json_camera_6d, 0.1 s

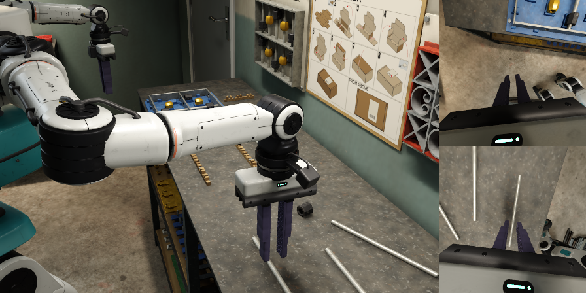R 97 187 775, 2 90 43, -96 15 -26, 22. L -399 -203 1528, 2 90 43, 54 35 -76, 17. Base. Camera 552, -2 -90 -43
{"right": {"position": [0.097, 0.187, 0.775], "rotation": [0.294, 0.408, -0.864, -0.955, 0.148, -0.255], "gripper": 0.022}, "left": {"position": [-0.399, -0.203, 1.528], "rotation": [0.841, -0.248, 0.481, 0.541, 0.354, -0.763], "gripper": 0.017}, "base": [0.000, 0.000, 0.000]}

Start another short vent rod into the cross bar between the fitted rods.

{"right": {"position": [0.096, 0.206, 0.785], "rotation": [0.292, 0.409, -0.865, -0.956, 0.147, -0.253], "gripper": 0.022}, "left": {"position": [-0.399, -0.203, 1.528], "rotation": [0.841, -0.248, 0.481, 0.541, 0.354, -0.763], "gripper": 0.017}, "base": [0.000, 0.000, 0.000]}
